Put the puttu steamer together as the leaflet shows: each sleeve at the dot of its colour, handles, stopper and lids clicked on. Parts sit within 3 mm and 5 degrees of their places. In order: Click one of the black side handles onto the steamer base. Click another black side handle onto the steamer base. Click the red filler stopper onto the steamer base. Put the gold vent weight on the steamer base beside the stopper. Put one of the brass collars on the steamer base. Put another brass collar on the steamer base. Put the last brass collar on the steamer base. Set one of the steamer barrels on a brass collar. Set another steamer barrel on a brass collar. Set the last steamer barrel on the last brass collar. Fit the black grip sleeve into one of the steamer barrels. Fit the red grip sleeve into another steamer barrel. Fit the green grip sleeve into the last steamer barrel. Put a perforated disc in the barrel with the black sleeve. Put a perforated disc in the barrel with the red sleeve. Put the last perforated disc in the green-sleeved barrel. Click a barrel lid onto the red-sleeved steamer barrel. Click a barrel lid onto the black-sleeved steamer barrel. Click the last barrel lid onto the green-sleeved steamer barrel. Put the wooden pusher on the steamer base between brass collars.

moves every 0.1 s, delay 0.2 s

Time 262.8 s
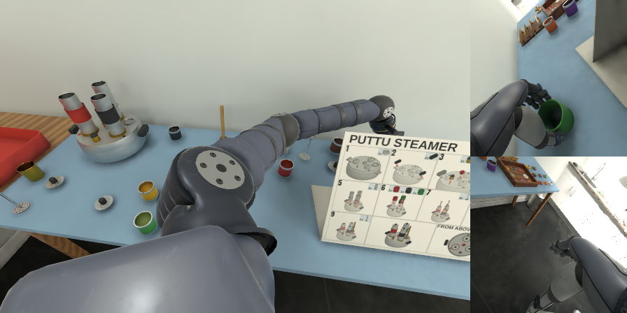C545 R622569162500600500597500526096t515488623i521606624m504606625r487607622l472604602e547552102 L631624372500600501400500506058t515490625i521414626m504420625r488417622l473421609e531579356 E575545

Li500504500r500505500l500504500
Lm500499500r500505500l500504500
Li500504500r500506500l500504500
Li500505500r500506500l500504500
Lt500496500i500501500m500501500r500498500l500495500
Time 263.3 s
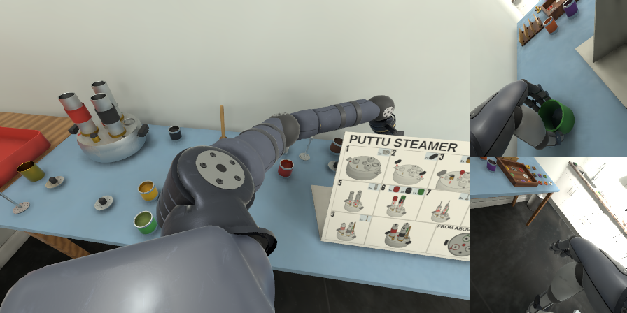C545 R622569162500600500597500526096t515488623i521606624m504606625r487607622l472604602e547552102 L631624372500600501400500506056t516491625i521419626m504420626r488425622l473427609e531579356 E575545

Lt500488499i500503499m500503499
Lt501481498i500506499m500505499
Lt501482498i500509499
L499494499t501482498i500512499m500507499r500502500l500501500
L499484499i500513499m501508499l500502500
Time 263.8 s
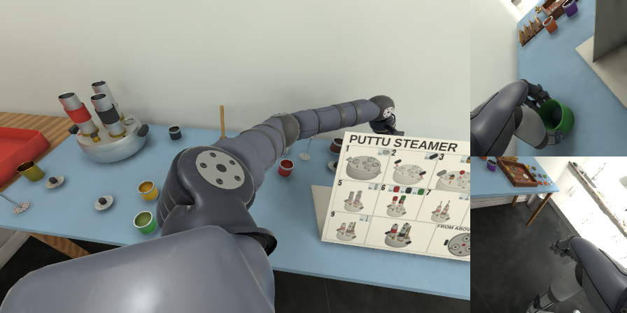C545 R622569162500600500597500526096t515488623i521606624m504606625r487607622l472604602e547552102 L631624372500600501400500506053t515488624i521419626m504421625r488425622l473424609e531579356 E575545

L493472498500499500500
L484464496500497500500i499512498
L476459494500496500500
L471459492499496500500
L469460491499496501500e472484515
